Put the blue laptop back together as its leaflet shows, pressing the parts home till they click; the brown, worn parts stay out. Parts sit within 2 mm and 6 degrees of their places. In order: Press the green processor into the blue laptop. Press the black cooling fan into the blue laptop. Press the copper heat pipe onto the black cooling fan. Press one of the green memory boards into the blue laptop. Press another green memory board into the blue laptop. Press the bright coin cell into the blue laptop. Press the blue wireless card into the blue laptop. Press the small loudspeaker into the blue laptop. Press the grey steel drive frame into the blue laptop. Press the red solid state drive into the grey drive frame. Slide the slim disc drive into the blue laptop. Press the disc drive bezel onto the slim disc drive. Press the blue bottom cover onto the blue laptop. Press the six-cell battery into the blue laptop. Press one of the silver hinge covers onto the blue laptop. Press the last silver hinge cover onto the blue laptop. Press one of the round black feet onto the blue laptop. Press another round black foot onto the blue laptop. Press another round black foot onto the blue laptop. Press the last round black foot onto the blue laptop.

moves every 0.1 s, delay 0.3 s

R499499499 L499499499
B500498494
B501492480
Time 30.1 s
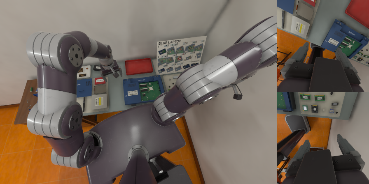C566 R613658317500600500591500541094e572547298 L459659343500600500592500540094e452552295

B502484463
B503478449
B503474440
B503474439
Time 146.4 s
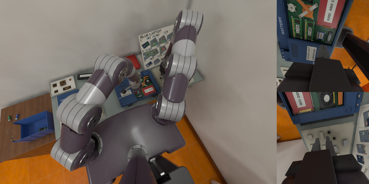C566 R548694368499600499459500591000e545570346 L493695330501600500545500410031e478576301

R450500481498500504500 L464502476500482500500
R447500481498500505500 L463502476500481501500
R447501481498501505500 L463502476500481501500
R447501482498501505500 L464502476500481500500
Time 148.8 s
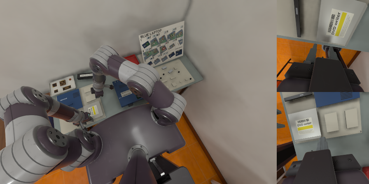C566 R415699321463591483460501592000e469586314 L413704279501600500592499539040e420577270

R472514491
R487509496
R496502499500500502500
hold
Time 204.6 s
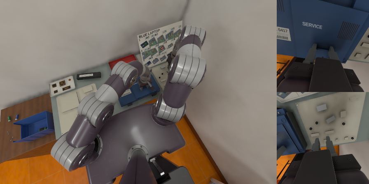C566 R565686383500600500591500541024e550578336 L511704346500600500592500540043e487595306

L499515499
hold
hold
hold
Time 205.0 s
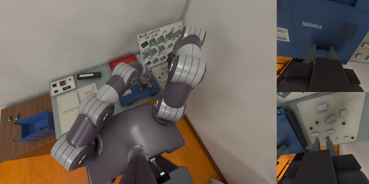C566 R565686384500600500591500541024e551579338 L512705348500600501591500540043e487597308

L499506499
L499501499500500500510
L499499499500500500506
L499498498
L499493498
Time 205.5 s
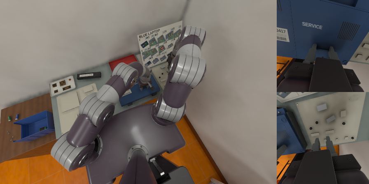C566 R565686384500600500591500541024e551579337 L512705347500600501591500540045e487596307

R499497497 L499488498
R502495492 L499484499
R505492487 L499484499
R504494490 L500485499
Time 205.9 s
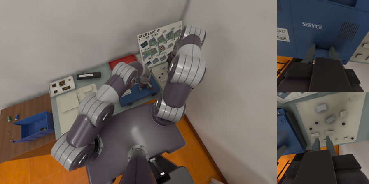C566 R564686383500600500591500541024e550578336 L511703346500600501591500540049e487593306

R501497495 L500487498
hold
L499498499
hold
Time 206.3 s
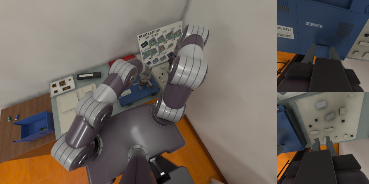C566 R566684380500600500591500541024e551575334 L511697346500600501591500540049e486588305

hold
hold
hold
hold
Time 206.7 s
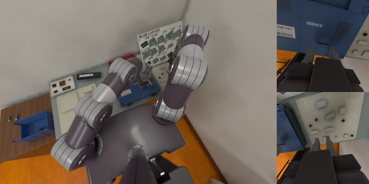C566 R566684380500600500591500541024e551575334 L511696346500600501591500540049e486588305

R499499498 L499499499
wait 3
B504500500
B516500501
B531500502
B541500502
B543500502
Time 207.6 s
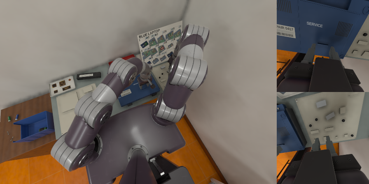C566 R566684380500600500591500541024e550575337 L511695347500600501591500540049e485588307

L498500501 B535500502
B521501501
hold
hold
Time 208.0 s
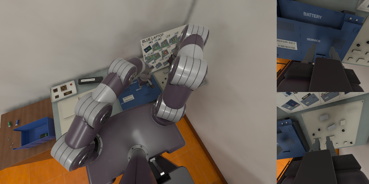C567 R566685379500600500591500541024e551575334 L511696346500600500591500540049e486588304

hold
hold
hold
hold
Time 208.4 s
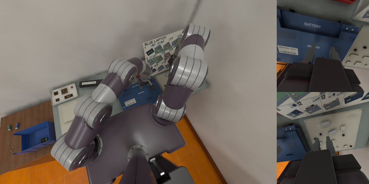C566 R566684379500600501591500541024e551575334 L511695346500600501592500540049e486588305

hold
hold
hold
hold
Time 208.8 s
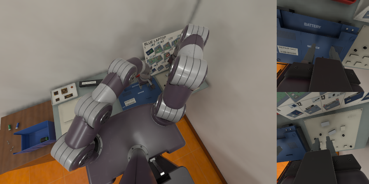C566 R566684379500600500591500541024e551575333 L511696346500600500591500540049e486588304

L491500501500497500527
L480500502500494500500
L467500503500490500500
L456500504500486500500
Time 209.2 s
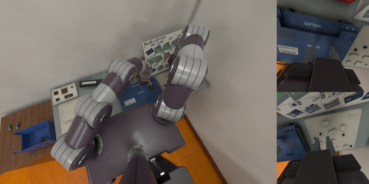C566 R566684380500600500591500541024e551575334 L511696346500600501591500541049e485588305

L450500506500484500500
L447501506500483500500
L446501506500482501500
L445501507500482501500
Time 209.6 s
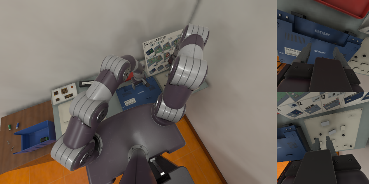C566 R566684380500600500591500541024e551575334 L495696348500600501583500556076e475584309

L445501506500483501500
L445501507500483500500
L446501507500482500500
L445501506500482501500
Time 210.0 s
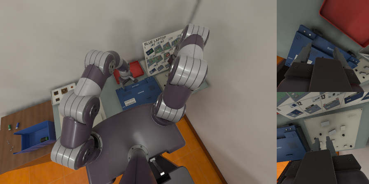C566 R566684379500600500591500541024e551575334 L472697351500600500565500576076e461583312

L445501507500483501500
L445501507500483501500
L445501507500483501500
L446501507501482501500
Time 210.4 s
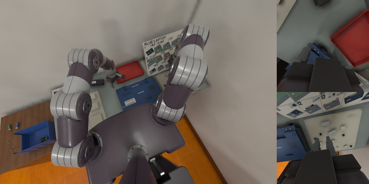C566 R566684379500600500591500541024e551575334 L448698354501600500543500590076e445584314

L446501506500482501500
L445501507500483501500
L445501507500483501500
L448503507500484501500
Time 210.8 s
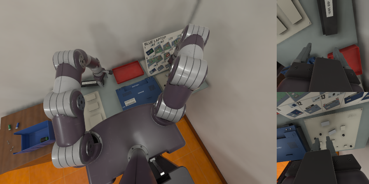C566 R566684379500600500591500541024e552575334 L425699358501600500518500598076e431588314

L460511505501487501500
L474517503501492500500
L488513501501496500500
hold
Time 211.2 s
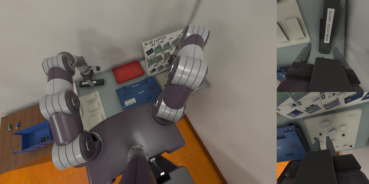C566 R567684379500600500591500541024e552575334 L402700361500600499493501600076e419596314

L500500499500500501500
hold
L500499499
hold
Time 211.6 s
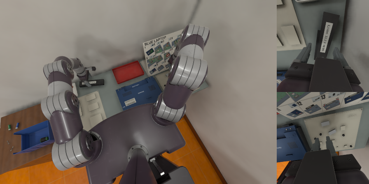C566 R567684379500600500591500541024e552575334 L398705361501600500487500599076e417600313

hold
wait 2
L499508500500500500492
L499517500
L500517499
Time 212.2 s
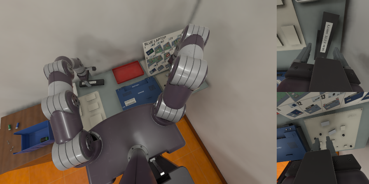C566 R567684379500600500591500541024e552575334 L398705361500600500488500599076e417600314

L500512499
L499509499
L500508499
L500504499501500500500
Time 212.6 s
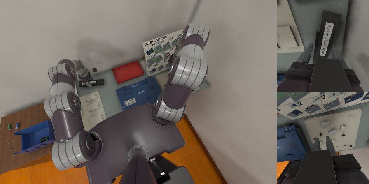C566 R567684379500600500591500541024e552575334 L398711362500600499488501599068e417607314

hold
L499499499
L499499499500500500481
hold
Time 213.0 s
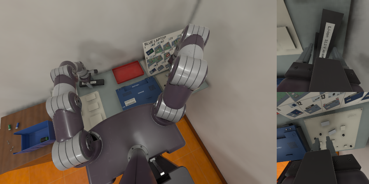C566 R567684379500600500591500541024e552575334 L398714362500600500488500599068e417609314

L500499499
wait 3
L500485499
L501469499
L505456499
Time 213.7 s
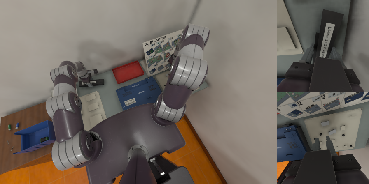C566 R567684379500600500591500541024e552575334 L398714362500600500488500599057e417609314

L513454497500499500500
L529467496500498500500
L544484494500496500500
L550494494500496500500
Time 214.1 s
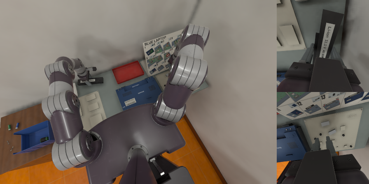C566 R567684379500600500591500541024e552575333 L400701362500600500487500599057e419594313

L552497494500496499500
L552498494499496499500
L551498494500495500500
L552498493500495500500
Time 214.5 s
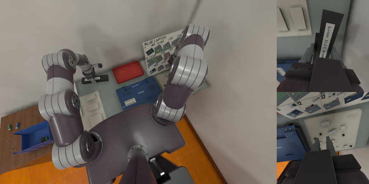C566 R566684379500600500591500541024e552575334 L418695360499600501482499598057e431586314

L552498493500496499500
L552498494500496499500
L551498494500496499500
L551498494500496499500
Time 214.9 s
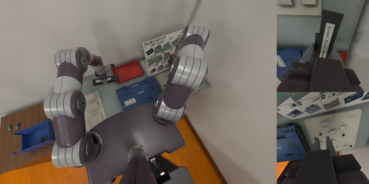C566 R566684379500600500591500541024e552575334 L440695358499600500475500597057e445583314

L552498494500496500500
L552498494501496500500
L552498494501496499500
L552498494500495499500
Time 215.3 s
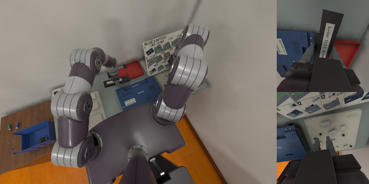C566 R566684379500600500591500541024e551575334 L463695356500600500469500595057e459583313

L549499494500496499500
L537505495500497499500
L524511496
L512508498
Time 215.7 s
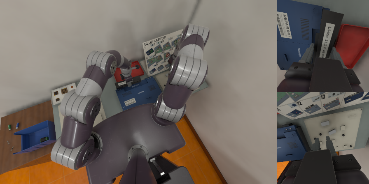C566 R566684379500600500591500541024e551575334 L485695354499600500462500593057e472586310

hold
L499498499501499500500
L499498499
hold
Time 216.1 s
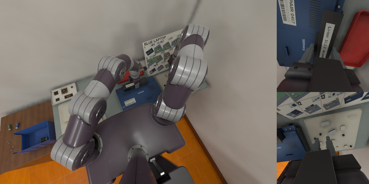C566 R566684379500600500591500541024e551575334 L494699353500600500460500592057e476590310

hold
hold
hold
hold
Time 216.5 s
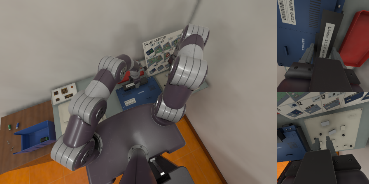C566 R566684379500600500591500541024e551575334 L494699353500600500460500591057e476590310

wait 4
L499500499501501500500
L500502500
L500504500
L500505499
L500505498
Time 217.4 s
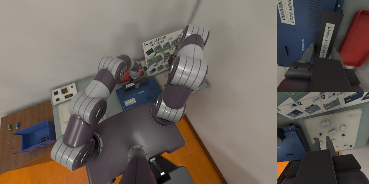C566 R566684379500600500591500541024e551575334 L494699353500600501460499592057e476590310

L500505497
L500505497
L500506497
L500506498
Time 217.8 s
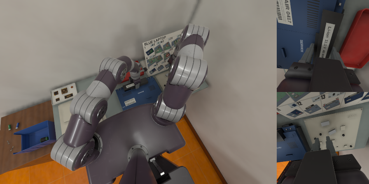C566 R566684380500600500591500541024e551575334 L494702353500600501460499592057e476592310

L500506497
L500506497
hold
L500505497500500500500
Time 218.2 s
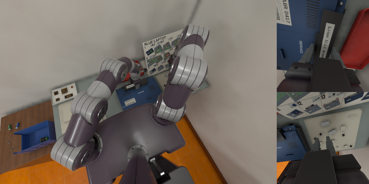C566 R566684380500600500591500541024e551575334 L495703354500600501460499592057e477594311

hold
hold
L500501498
L500500498499500500510
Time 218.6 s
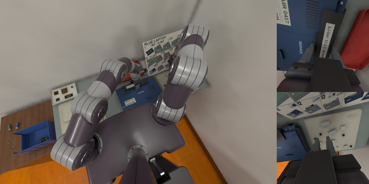C566 R566684380500600500591500541024e551576334 L495704353500600502460498592057e477594311

L500499498499500500505
L500499498
hold
L499498498
L499494498
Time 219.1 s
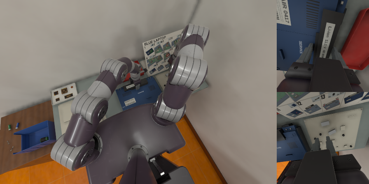C566 R566684379500600500591500541024e551575334 L494704353500600501460499592062e476594310

L499491498
L500492499
L500495499
hold
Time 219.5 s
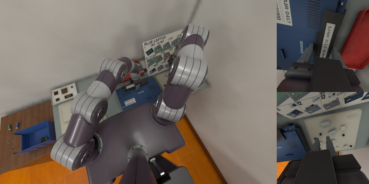C566 R566684379500600500591500541024e551575334 L494702353500600501460499592062e476592310

hold
L499499499500500500460
L499499499501500500460
L499499498501500500460
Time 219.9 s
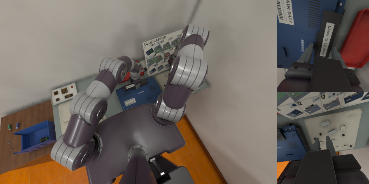C566 R566684379500600500591500541024e551575334 L495701353500600501460499592062e476592310

L500499498500500500476
L500499499
hold
L499500499
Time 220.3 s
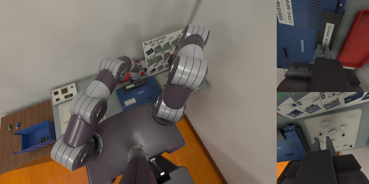C566 R566684380500600500591500541024e551575334 L494701353500600501460499592000e476591310

L499503501
L498506502499500500500
L498508501
L499509500
L499512500
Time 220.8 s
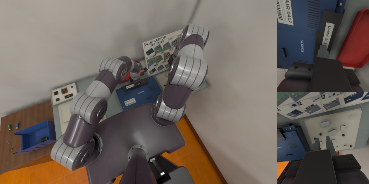C566 R566684380500600500591500541024e551575334 L494702354500600501460499592000e476593311

L499516500
hold
hold
hold
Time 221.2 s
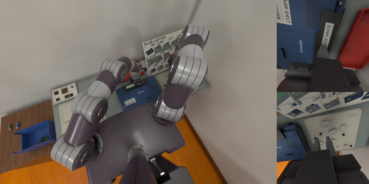C566 R566684380500600500591500541024e551576336 L494703355500600500460499592000e476595313

hold
L499511500
L499505500
L499500500
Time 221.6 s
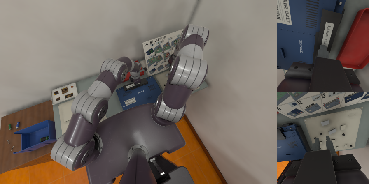C566 R566684381500600500591500541024e551576336 L495703355500600500460499592000e476595313

R499499500500501500515 L497495499500500500540
R500500498500503500500 L487490491
R502502497500506500500 L476488480
R504504496500512500500 L466491471
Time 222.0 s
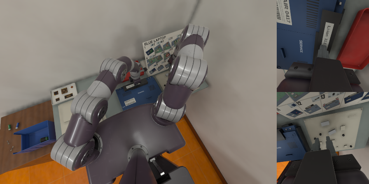C566 R566684380500600500592500540039e551575334 L494702354500600500460500592000e476593310

R505507496500516500500 L460495467
R506509497501517499500 L458497466
R507510497501518499500 L457497466
R507510497500519500500 L457497465
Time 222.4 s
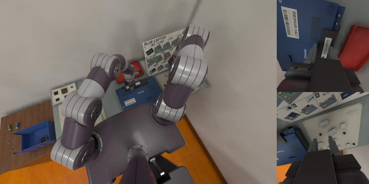C566 R568687379500600500597501525039e553577335 L481699343500600501460500592040e469582309

R507509497500519500500 L457497465
R506509496500518500500 L457498465
R506509496501518500500 L457498465
R507509496501519500500 L456497465
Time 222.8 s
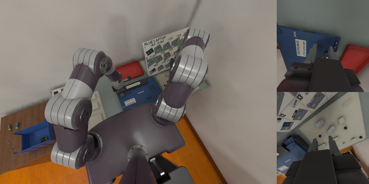C566 R571692378500600500600500497039e555581335 L463698329500600500460500592040e458574306

R507509497500518499500 L457497465
R507509497500518499500 L457498465
R506510496500518500500 L457498466
R506509496500518500500 L457497466
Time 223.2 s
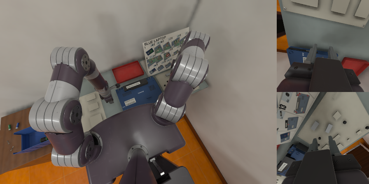C566 R574696377500600500595500469039e557584336 L444697314500600500460500592040e444571303

R507509497501519500500 L457497466
R507509497501519500500 L458497466
R507510497500518500500 L460497467
R506514497500515499500 L467498473
